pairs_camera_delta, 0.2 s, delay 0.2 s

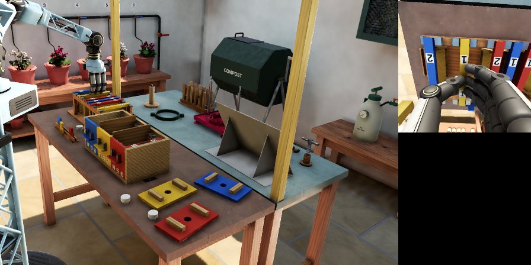R -569 -233 2123, -7 92 39, 62 35 -70, 0, tips 0 -11 176, 30 8 178, 0 8 178, -30 8 178. Base. Camera 832, 7 -92 -40

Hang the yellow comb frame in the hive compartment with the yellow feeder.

position x=+4 y=-50 z=-21 rotation rx=-0.1 ry=+0.0 rz=+0.0 thumb thumb_x=+0 thumb_y=+34 thumb_z=-21 index index_x=+0 index_y=-18 index_z=-9 middle middle_x=+0 middle_y=-19 middle_z=-9 ring ring_x=+0 ring_y=-18 ring_z=-9 | base forward=+0 left=+0 turn_left=+0.0
